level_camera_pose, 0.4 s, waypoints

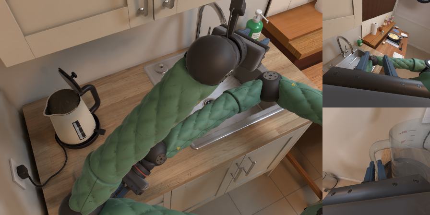R -168 928 278, -68 34 -65, -70 -5 71, 9. L 212 443 501, 61 37 70, 75 0 -66, 40. Camera 1930, -1 82 57, 100 1 0
R458732319432534435430495571009 L553611375561537570575500434040

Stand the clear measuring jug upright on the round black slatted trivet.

R458732319432534435430495571036
